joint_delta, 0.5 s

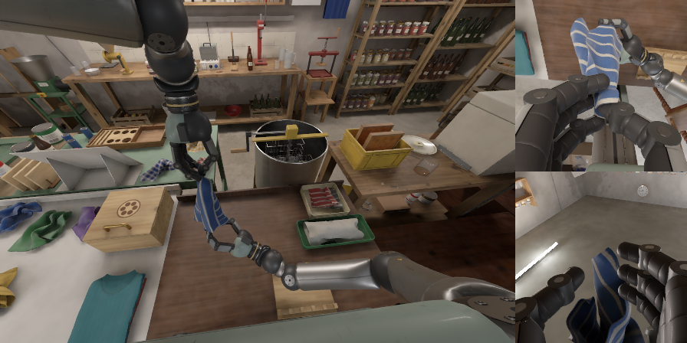R joints 26 28 -95 92 42 25 -53, 422 112 198, 47 83 30, -87 50 0, 31, tips 0 -25 145, 23 24 147, 0 24 147, -23 24 147. L joints 142 19 -123 104 -69 55 -101, 442 101 471, -21 0 -98, 1 -100 -1, 0, tips 0 5 143, 23 -2 144, 0 -13 147, -23 -2 144. Torso joints 851. Base. Camera 134 -9 778, 68 -8 -73, -11 -99 0

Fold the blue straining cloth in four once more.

R495495496502502498492499t500500500i500501500m500500500r500500500 L500500500500500500500499t500493496i500500500m500511496r500500500 B500500500
